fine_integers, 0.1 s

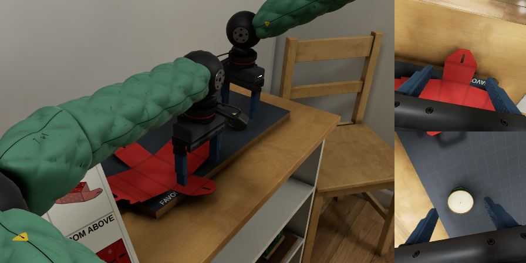R 770 -526 870, 0 0 -100, 99 -15 0, 84. L 697 -240 876, 0 0 -100, 6 100 0, 96. Camera 278 368 1410, 49 -70 -52, -81 -58 1
76992,-52577,87012,-23811,-20458,-33,8400,69702,-23952,87579,-872,-31386,44,9600

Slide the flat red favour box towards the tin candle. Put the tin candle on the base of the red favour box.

76989,-52493,86488,-23945,-20388,-3,8400,69640,-23925,86813,-878,-31385,62,9600
